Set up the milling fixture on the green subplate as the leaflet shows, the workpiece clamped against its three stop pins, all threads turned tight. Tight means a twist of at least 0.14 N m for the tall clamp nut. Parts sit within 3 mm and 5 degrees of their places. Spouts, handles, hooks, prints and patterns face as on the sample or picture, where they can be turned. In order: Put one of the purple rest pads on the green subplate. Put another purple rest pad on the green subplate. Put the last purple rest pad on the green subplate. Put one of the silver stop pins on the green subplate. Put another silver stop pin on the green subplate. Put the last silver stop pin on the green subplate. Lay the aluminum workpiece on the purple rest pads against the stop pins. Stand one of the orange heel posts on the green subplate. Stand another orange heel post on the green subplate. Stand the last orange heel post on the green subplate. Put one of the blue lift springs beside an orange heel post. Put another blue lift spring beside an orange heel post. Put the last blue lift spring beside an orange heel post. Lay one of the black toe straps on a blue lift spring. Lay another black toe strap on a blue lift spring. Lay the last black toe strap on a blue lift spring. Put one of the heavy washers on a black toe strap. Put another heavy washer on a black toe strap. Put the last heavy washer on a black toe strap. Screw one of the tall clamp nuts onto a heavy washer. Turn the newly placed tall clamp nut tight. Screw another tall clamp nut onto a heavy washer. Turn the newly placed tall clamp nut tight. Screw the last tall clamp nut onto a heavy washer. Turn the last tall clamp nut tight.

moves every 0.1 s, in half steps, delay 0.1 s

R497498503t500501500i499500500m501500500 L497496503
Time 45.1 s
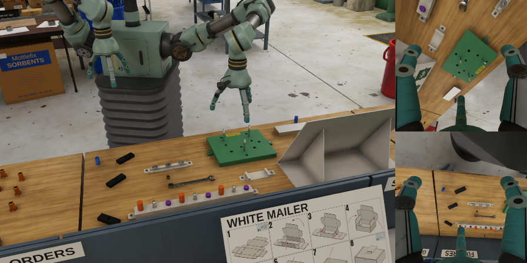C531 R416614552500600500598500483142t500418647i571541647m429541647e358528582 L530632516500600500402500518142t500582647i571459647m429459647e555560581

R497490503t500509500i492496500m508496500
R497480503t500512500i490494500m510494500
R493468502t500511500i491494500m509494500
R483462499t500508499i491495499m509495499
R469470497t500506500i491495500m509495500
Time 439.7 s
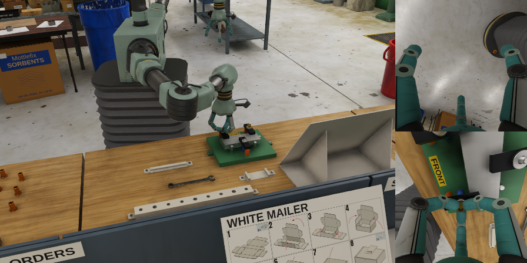C531 R522673547500600500446500416008t500487632i510506632m490506633e485611487 L527632739500600500499500400142t500582647i571459647m429459647e459559753

R500496500498636499500
R500496500498634499500
R500496500500634500500
R500496500500634500500
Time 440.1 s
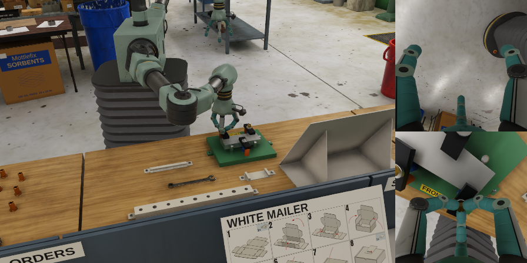C531 R522673547500600500402500479008t500487632i510506632m490506633e485615487 L527632739500600500499500400142t500582647i571459647m429459647e459559753

R500496500500634500500
R500496500498636499500e503518505
R500496500498636499500
R500496500498636499500
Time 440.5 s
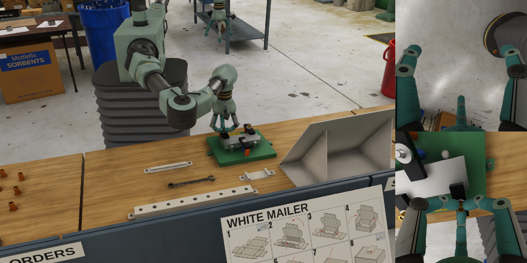C531 R522673547500600500411500545008t500487632i510506632m490506633e485619488 L527632739500600500499500400142t500582647i571459647m429459647e459559753

R500496500500634500500
R500496500500634500500
R500496500500634500500m509495494
R500496500498636499500
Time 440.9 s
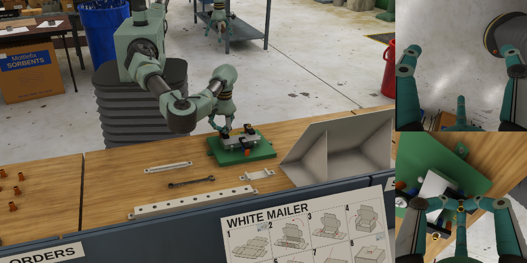C531 R522673547500600500478500598008t500487632i510506632m490506633e484623488 L527632739500600500499500400142t500582647i571459647m429459647e459559753

R500496500498636499500
R498496499498632499500
R498496499500622500500
R498496499500604500500
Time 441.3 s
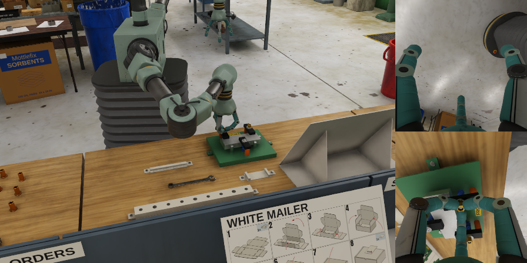C531 R522673547500600500545500590008t500487632i511506632m490506633e484628490 L527632739500600500499500400142t500582647i571459647m429459647e459559753

R498496499500570500500
Rt500504497i493497496m508496495
Rt500503498i494498497m506497496
hold
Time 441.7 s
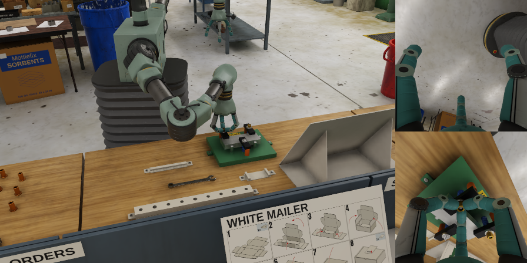C531 R522673547500600500581500558009t500487632i511506632m490507633e484631491 L527632739500600500499500400142t500582647i571459647m429459647e459559753

Ri494498496
Rt500504497
Rt500502499i497499498m503498498
Rt500499500i500500501m501500500
Rt500498500i501501500m499501500
Rt500497500i502501500m498501500
Rt500496499i503502499m497502499
Rt500496500i504502500m496502500
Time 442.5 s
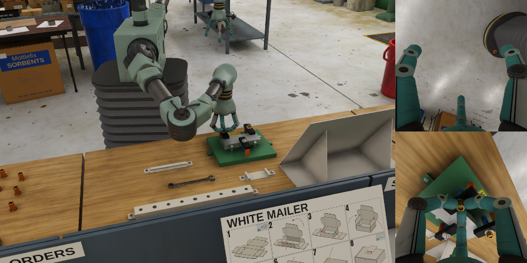C531 R522673547500600500581500559013t500485632i512507633m489508633e484631491 L527632740500600500499500400142t500582647i571459647m429459647e459559753

Rt500498500i503502500m496502500
hold
Ri501501500
hold
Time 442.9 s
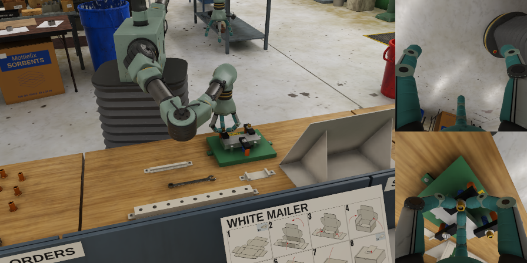C531 R522673547500600500581500559021t500481632i516509633m485510633e484631491 L527632740500600500499500400142t500582647i571459647m429459647e459559753

R498498499500484500500
R498498499500454500500
R498498499500420500500
R497498500500392500500
R497496500500376500500
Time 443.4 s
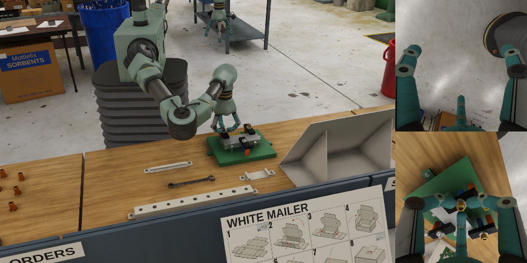C531 R522673547500600500567500574021t500481632i516509633m484510633e484630490 L527632740500600500499500400142t500582647i571459647m429459647e459559753

R497496500502368501500
R498498499502366501500
R498498499502366501500
R498498499501366498500
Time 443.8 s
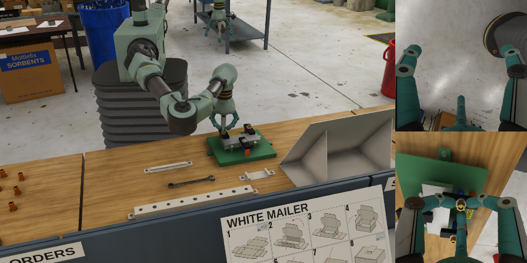C531 R522673547500600500500500600021t500481632i516509633m484510633e485624489 L527632740500600500499500400142t500582647i571459647m429459647e459559753

R498498499501366498500
R497498500500366500500
R498498499500366500500
R498496499500366500500
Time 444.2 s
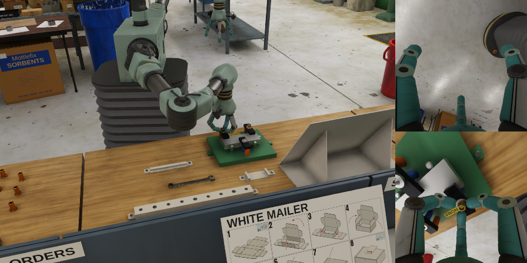C531 R522673547500600500437500578021t500481632i516509633m484510633e485620488 L527632739500600500499500400142t500582647i571459647m429459647e459559753

R498496499502366501500
R497496500502366501500
R497498500500366500500
R498498499500364500500
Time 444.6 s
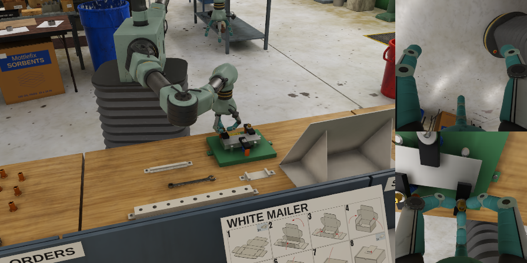C531 R522673547500600500400500501021t500481632i516509633m484510633e485616487 L527632740500600500499500400142t500582647i571459647m429459647e459559753

R498498499500364500500
R498498499502366501500
R498498499502366501500
R498498499502366501500
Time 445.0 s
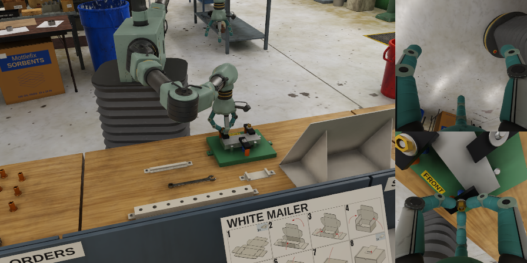C531 R522673547500600500428500430021t500481632i516509633m484510633e486612487 L527632740500600500499500400142t500582647i571459647m429459647e459559753

R497496500501366498500
R497496500501366498500
R497496500501366498500
R497498497500364500500
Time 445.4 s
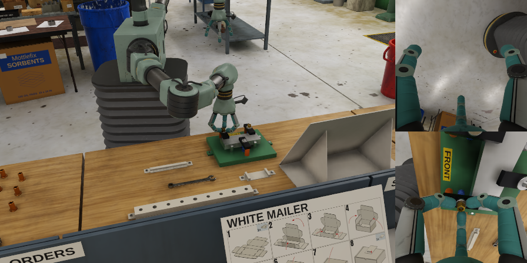C531 R522672547500600500498500400021t500481632i516509633m484510633e486609487 L527632739500600500499500400142t500582647i571459647m429459647e459559753

R498498499500364500500
R498498499500372500500
R498498499500386500500
R498498499500414500500
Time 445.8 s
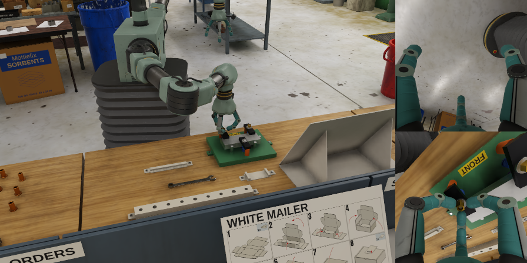C531 R522673547501600500569499427021t500481632i516509633m484510633e486606487 L527632739500600500499500400142t500582647i571459647m429459647e459559753

R498498499500448500500
hold
hold
hold
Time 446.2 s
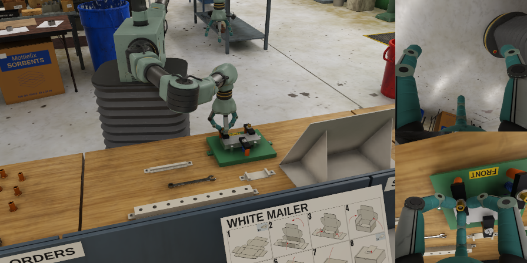C531 R522673547501600500591499459021t500481632i516509633m484510633e486605487 L527632740500600500499500400142t500582647i571459647m429459647e459559753

hold
Rt500505501i495497500m505497500
R497500500
Rt500505500m505496499
Ri495497499m505496499
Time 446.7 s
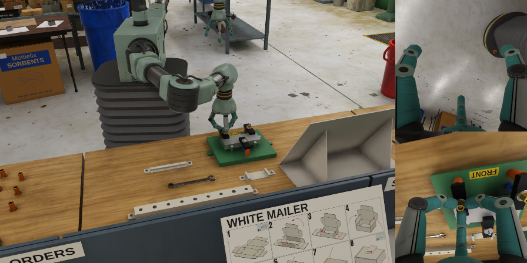C531 R522673547500600500591500459014t500485633i513508633m487508633e486605487 L527632740500600500499500400142t500582647i571459647m429459647e459559753

Rt500499500i495497500m501499500
R498498499500506500500t500500499i499499499m501499499
R498498499500530500500t500506496i493496494m508495493
R496500499500562500500t500511492i487493488m514491488
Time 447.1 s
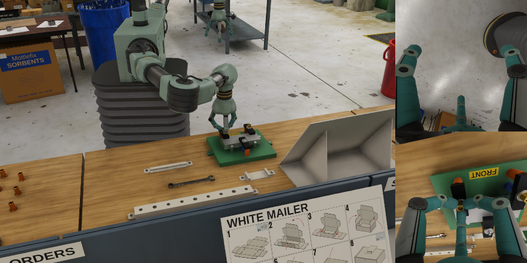C531 R522673547500600500591500458011t500485633i511506633m489507633e486605487 L527632739500600500499500400142t500582647i571459647m429459647e459559753

R497498500500596500500t500511493m514491488
R497496500500620500500e503510503
R497496500500632500500
R497496500500636500500t500510493i486491488m516491487
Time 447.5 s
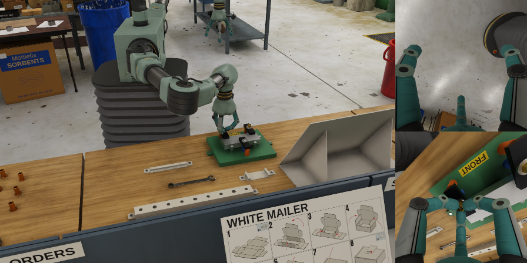C531 R522673547500600500555500417008t500487632i509506632m489506632e486607487 L527632739500600500499500400142t500582647i571459647m429459647e459559753

R497496500498636499500t500512492i485490486m518490485
R497496500498636499500t500513491i483489484m519489483
R497496500498636499500
R499496502500636500500
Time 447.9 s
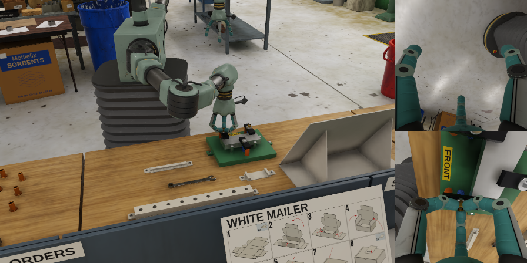C531 R522673547500600500480500402008t500488632i509506632m489506632e486609487 L527632739500600500499500400142t500582647i571459647m429459647e459559753

R499496502500638500500
R499496502498638499500
R499496502498636499500
R499496502498636499500
